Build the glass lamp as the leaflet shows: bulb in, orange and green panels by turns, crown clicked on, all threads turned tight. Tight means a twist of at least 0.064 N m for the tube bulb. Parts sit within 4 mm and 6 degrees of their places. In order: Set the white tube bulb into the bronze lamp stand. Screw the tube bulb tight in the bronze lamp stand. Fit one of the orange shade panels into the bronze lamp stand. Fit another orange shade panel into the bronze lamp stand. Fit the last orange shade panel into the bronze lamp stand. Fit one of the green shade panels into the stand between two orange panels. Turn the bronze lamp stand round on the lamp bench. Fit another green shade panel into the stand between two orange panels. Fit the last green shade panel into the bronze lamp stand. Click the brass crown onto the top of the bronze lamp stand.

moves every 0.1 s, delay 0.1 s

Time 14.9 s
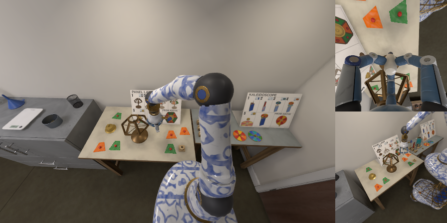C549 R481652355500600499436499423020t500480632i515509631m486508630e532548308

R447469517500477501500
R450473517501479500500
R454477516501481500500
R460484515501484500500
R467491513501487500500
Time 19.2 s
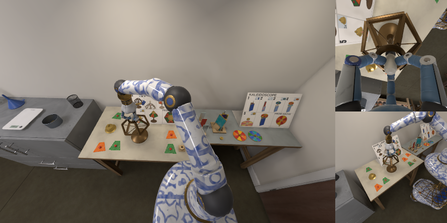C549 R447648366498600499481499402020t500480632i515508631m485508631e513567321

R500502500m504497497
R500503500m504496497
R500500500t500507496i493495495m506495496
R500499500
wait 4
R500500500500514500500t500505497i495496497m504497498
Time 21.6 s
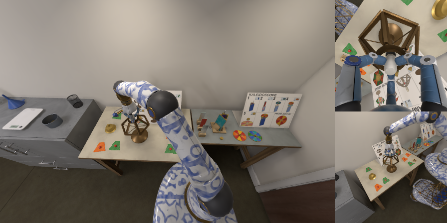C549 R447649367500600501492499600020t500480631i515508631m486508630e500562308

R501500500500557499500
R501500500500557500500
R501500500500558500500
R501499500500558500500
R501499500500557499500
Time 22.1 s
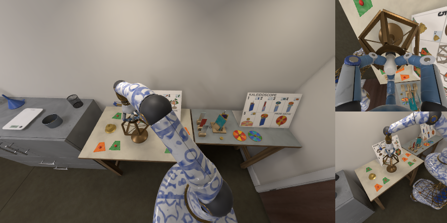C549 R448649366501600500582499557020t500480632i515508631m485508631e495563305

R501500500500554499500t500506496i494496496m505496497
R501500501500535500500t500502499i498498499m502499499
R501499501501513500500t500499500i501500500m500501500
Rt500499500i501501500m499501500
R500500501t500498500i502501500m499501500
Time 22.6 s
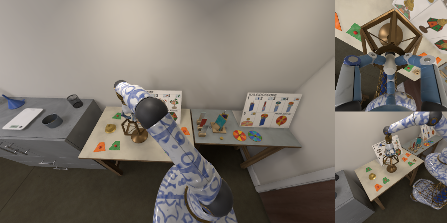C549 R448648366501600500600499508023t500478632i516509631m484509631e493563303

Ri502501500m498501500
Rt500498499i503501500m498501499
Rt500498500i502501500
Rt500498500
Rt500498500
R500500500500498500500i501501500
R500500500500486500500
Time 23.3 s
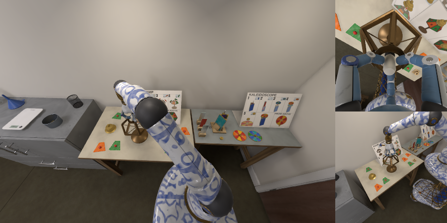C549 R448649366501600500600499509028t500476631i518510631m482510630e493563303

R500500500500471500500
R500500500500456500500
R500500500500446500500t500500501
R500500500499442501500
R500500501499441501500
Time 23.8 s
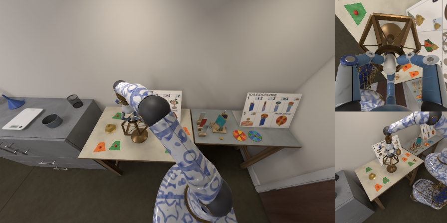C549 R448648366501600501571499571029t500475631i519511631m481510630e497563305

R499500501500441500500
R499500500500441500500
R499500499500441501500
R500500500500441501500
R500500499500440500500
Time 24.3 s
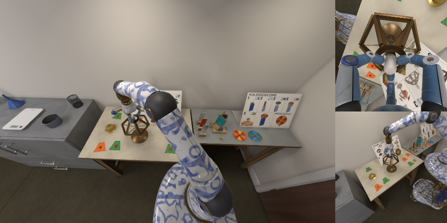C549 R447648367499600501472499596029t500476631i519511631m481510630e502562309

R500501499500441500500t500500501
R500501499499441500500
R500500500499441500500
R500500500500440500500
R500501499500441500500
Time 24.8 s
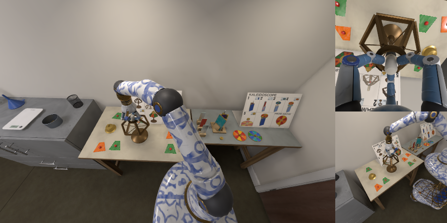C549 R447648366499600501402499520028t500476632i519511631m481510630e506563314

R500501499500441500500
R500500500500441500500
R500500499499440500500t500498500
R501500499499441500500
R501500500500441501500
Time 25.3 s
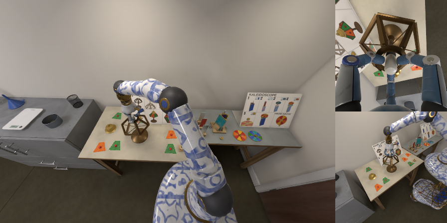C549 R447648366500600500436500423029t500476632i519511631m481510630e511566319

R501500499500440501500
R501500499500441500500
R500500500500445500500t500503502i499500502m500501503
R500500501500464500500t500505501i498499502m502500502
R501500500500485500500t500505501i497499502m503499502
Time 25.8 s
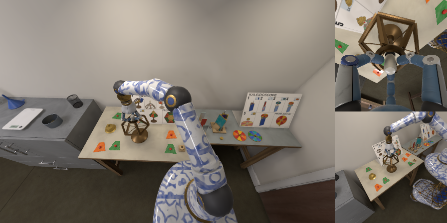C549 R448648366500600500532500405028t500477632i519511632m481510632e514568322

R500501499500496500500t500505500i496498500m504498500
Rt500499500i496498500m504498500
Rt500501499i498499499m502499499
Rt500504497i494496496m506496496
R500500500500503500500t500509495i490494492m510494492
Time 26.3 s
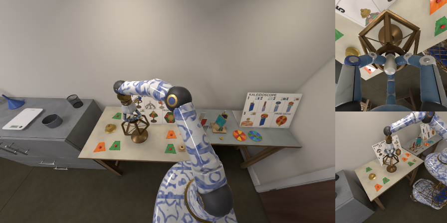C549 R448648366500600500539500408021t500479632i515509632m485509632e514568323

R500500500500515500500
R500499500500529500500t500507497i492496495m508495495
R499499499500543500500t500506497
R499499499500553500500t500507496i491495494m509494494
R499500499500558500500m509494493
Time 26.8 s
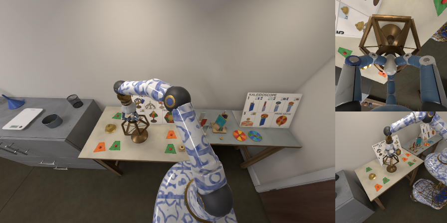C549 R447648365499600500481500402020t500480632i515508632m485509632e512566320

R499500500500559500500
R499500500500559499500
R499500500500559499500
R499500500500559500500
R500500500500559500500
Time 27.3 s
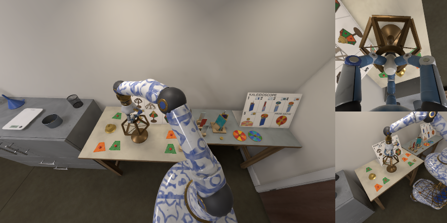C549 R447649366499600500405499469020t500480632i515508632m486509631e507564315

R500500501500559500500
R500500501500559500500
R500500501500559500500
R500500501500560499500t500506497m507493495
R500500501500559499500i493497495m506494495
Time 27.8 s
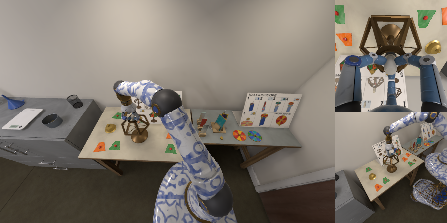C549 R447649366499600500428499569020t500480632i515508632m486509632e503563311

R500500501500559500500t500505497i494497496m504494496
R500500501500559500500
R501500501500559500500t500506496i493497495m506494495
R501500500500559500500i492497495m507494495
R501500500500560500500t500508495i491496494m508493494
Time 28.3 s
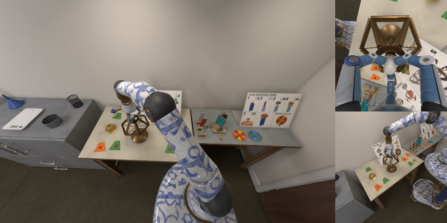C549 R447649367499600500526500597020t500480632i514508631m485508631e498563307

R501500500500560499500
R501500500500559499500
R501500500500559500500
R501500500500555500500t500506497i493497496m506494496
R500500500500536500500t500502499i498499499m502498499
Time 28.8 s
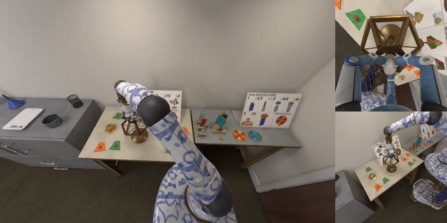C549 R448649366499600500597501526020t500480632i514508631m485508632e494563303

R500500501500514500500t500499500i501500500m499500500
Rt500498500i501500500m499501500
R500501501t500498500i502501500m498501500
Rt500497500i503501500
Rt500496500i504502500m497502499
Ri504502500
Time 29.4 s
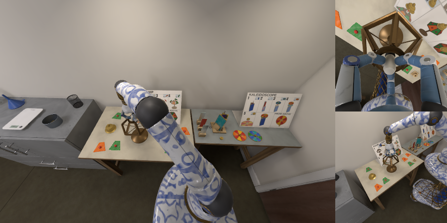C549 R448649366499600500599501513025t500477632i516509631m483509632e494563303

Rt500497500
Rt500497501i503502501
R500501500500497499500
R500501500500485499500
R500501500500471500500i503502502m500500501
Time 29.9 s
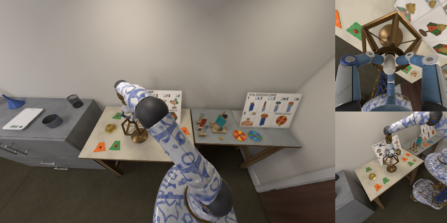C549 R448649367500600500598500521030t500475631i518510631m480511631e494563303

R499501500500456500500
R499502500500446500500
R499502500500441500500t500499501i502500501
R499502500500439500500
R499502499499439500500
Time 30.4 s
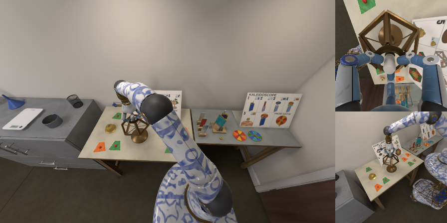C549 R447648367499600501542500591030t500474632i519511631m481510632e498562306

R499502499499439500500t500500501
R499502499500439500500i501499502
R499502499500439500500t500500502m500501500
R500502499500440500500
R500502499500440500500
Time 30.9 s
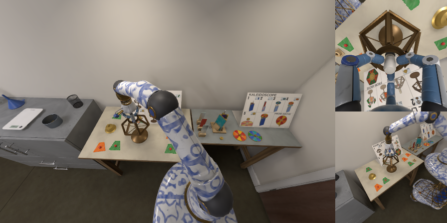C549 R447648366499600500439499580029t500476632i519510632m481511632e502563311

R500502498500439500500t500498501
R500502498500439500500
R501502499500439500500
R501502499500440500500t500498501
R501502499500440500500
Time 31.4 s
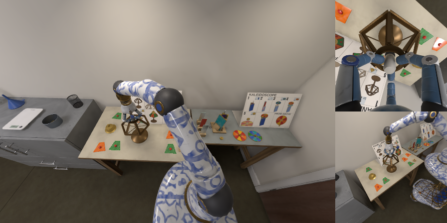C549 R447648366499600500401499485029t500476632i518509632m481511632e507564315

R501501499500439500500
R502502500500439500500t500498501
R502502500500439500500
R502501500500439500500i502501500
R501501500499440500500
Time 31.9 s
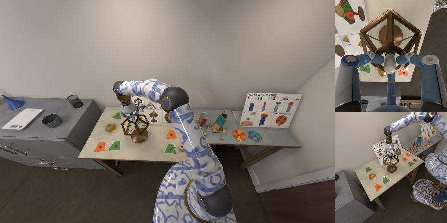C549 R447648365500600501467500406029t500475632i519510632m481511631e511566319

R501501501499439500500
R501501501500443501500t500503501i499500501m501499501
R501501501500463501500t500505501i497499501m503498501
R501501500500483500500t500505501i496499501
R500501500t500505500i496498500m504498500
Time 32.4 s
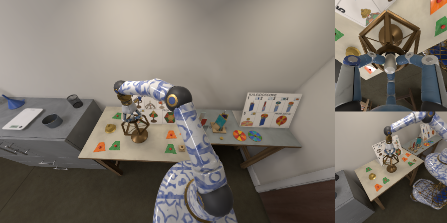C549 R448648366499600500542501409024t500479633i517509632m483510632e514568322

Rt500499500i496498500m504498500
Rt500501499i498499499m503499499
Rt500504497i494497496m506496495
R500501500500501500500t500508495i490495492m510494492
R500501500500513500500t500508496
R500500500500529500500i491495494
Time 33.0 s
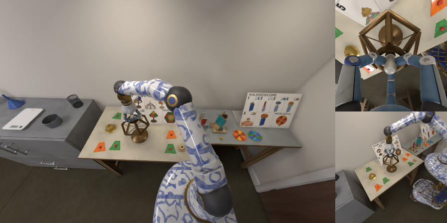C549 R448649366499600500540501408020t500480631i515508631m485509631e514568322

R500500499500544500500
R499500499500554500500
R499500500500558500500
R499500500500559499500e493498494
R499500500499560499500
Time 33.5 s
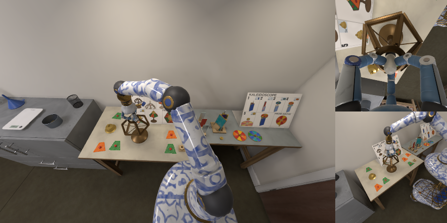C549 R447649366499600501455500411020t500480632i515508631m485509631e511565319

R500500500500560500500
R500501500500559500500
R499501500500559500500
R500501501500560500500
R500501501500560500500m508492494
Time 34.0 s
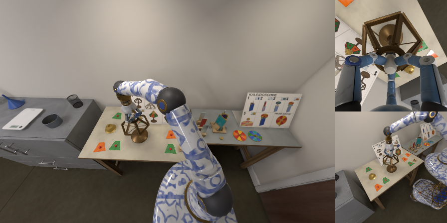C549 R447649366499600500400499497020t500481632i515508631m486509631e506564314

R500501501500560500500
R500501501500560500500
R500501501500560500500
R500501501500560500500
R500501501500560500500
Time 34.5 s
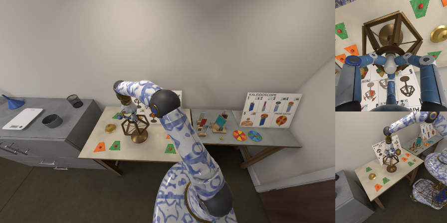C549 R447649366499600500451499587020t500480632i515508631m486509631e501563310

R501501501500560500500
R501501501500560500500
R501501501500559500500
R501501500500560500500
R501501500500560499500
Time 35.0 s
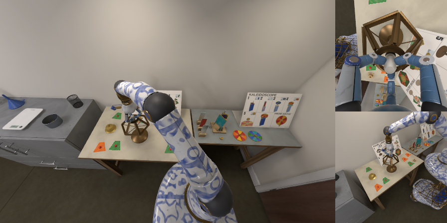C549 R447649367499600500553501585020t500480632i515507631m485509631e497562306

R501501500500560499500
R501502501500556500500t500506496i492497495m506494495
R500502501500536500500t500502499i497499499m502498499
Rt500499500i501500500m500501500
R500502501t500498500i502501500m499501500
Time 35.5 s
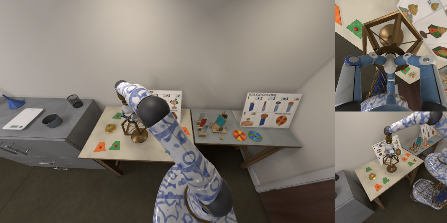C549 R448649366499600500599501515020t500480632i515507631m485509632e494563303

R500502501500500499500t500498500m498501499
Rt500497500i503501500
Rt500496501i504502501m497502500
Rt500495501i505502501
Rt500495501m497501500
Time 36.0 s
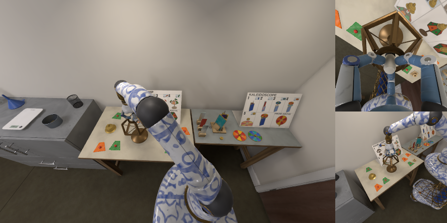C549 R448649366499600500599501514025t500477631i517508631m482511631e494563303

Ri504502501
R500502500500497500500t500496502i504502502
R500502500500485500500m499501501
R500502500500470500500i504502502
R499502500500455500500
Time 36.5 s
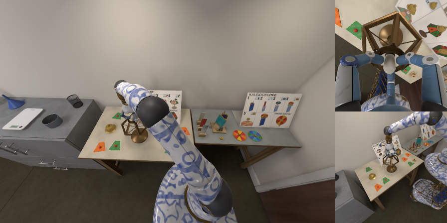C549 R447649366499600500596501527030t500475631i519510631m480511631e495563304

R499503501500445500500t500498502m500501501
R499503500500441500500i503501502
R499503499500439500500
R499503499500439499500t500498502i502500502m500501501
R499503499500439499500i502500502
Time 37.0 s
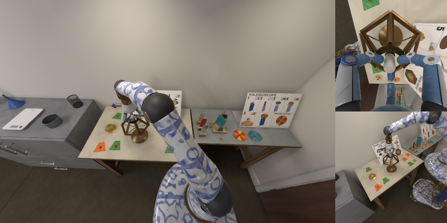C549 R447648367499600500531500595031t500474632i520511631m481511632e499562308

R499503499500439500500t500498502
R499503499500439500500i502499502
R500503499500439500500
R500503499500438500500i501499502
R501503499500439500500t500498502m501500500
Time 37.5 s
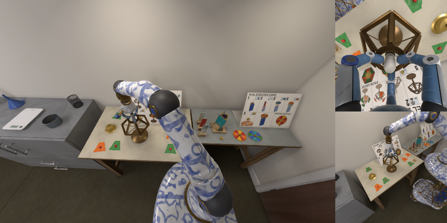C549 R447648366499600501431499573031t500475632i520510632m481512632e504563312

R501503499500439500500
R501503499500439500500
R501503499500440500500m500499500
R501503499500439500500i502501501
R501503500500438500500
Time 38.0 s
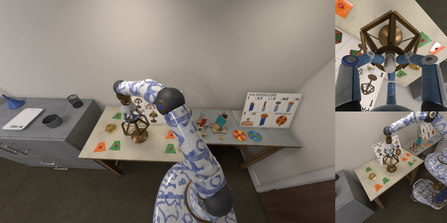C549 R447648366499600500403499474029t500475632i519509632m482511632e508564316

R502503500500439500500
R502503500500440500500i503501501
R502503500500440501500m500501500
R501503501499439501500
R501502501499439500500
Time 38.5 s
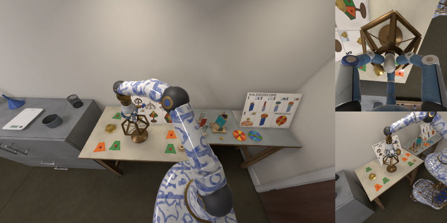C549 R447648365499600501477500403029t500475632i519509632m482511632e513567321

R501502502500443500500t500502502i499500502m501499501
R501502501500462501500t500505501i496499501m503498501
R500503501500483501500
Rt500500499i496498500m504498500
R500502500t500501499i499499499m502499499
